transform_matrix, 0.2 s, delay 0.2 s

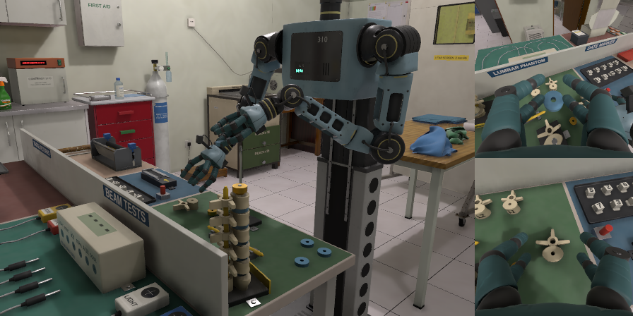R 434 -207 90, 71 -14 -69, -19 -98 0, 76, tips 19 -46 131, 19 46 131, -19 46 131, -19 -46 131. L 450 -38 269, 82 -37 -44, -41 -91 1, 25, tips 19 21 131, 19 -21 131, -19 -22 131, -19 22 131. Base. Camera 1064 781 484, -61 -74 -26, -77 64 0
right matrix: 0.679 -0.190 0.710 0.434 -0.132 -0.982 -0.136 -0.207 0.723 -0.001 -0.691 0.090; gripper: 0.076; thumb: 0.019 -0.046 0.131; index: 0.019 0.046 0.131; middle: -0.019 0.046 0.131; ring: -0.019 -0.046 0.131
left matrix: 0.401 -0.412 0.818 0.450 -0.176 -0.911 -0.373 -0.038 0.899 0.006 -0.438 0.269; gripper: 0.025; thumb: 0.019 0.021 0.131; index: 0.019 -0.021 0.131; middle: -0.019 -0.022 0.131; ring: -0.019 0.022 0.131
base: 0.000 0.000 0.000

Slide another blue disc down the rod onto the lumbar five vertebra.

right matrix: 0.679 -0.190 0.709 0.434 -0.131 -0.982 -0.137 -0.207 0.722 0.000 -0.691 0.090; ring: -0.019 -0.045 0.131
left matrix: 0.401 -0.413 0.818 0.435 -0.175 -0.911 -0.373 -0.032 0.899 0.006 -0.437 0.268; middle: -0.019 -0.007 0.126; ring: -0.019 0.006 0.126
